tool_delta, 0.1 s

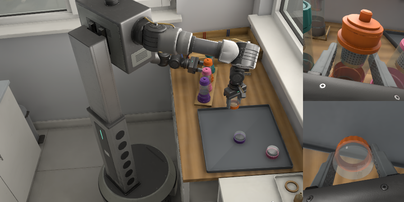R 336 1224 1267, 0 100 1, -89 1 -45, 57. L 243 1202 1566, 96 16 -25, -25 1 -97, 55. Base. Camera 1305, -6 68 74, 100 9 0

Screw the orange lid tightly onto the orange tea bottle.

R488499455499501482490 L500500500500500500495 B500500500
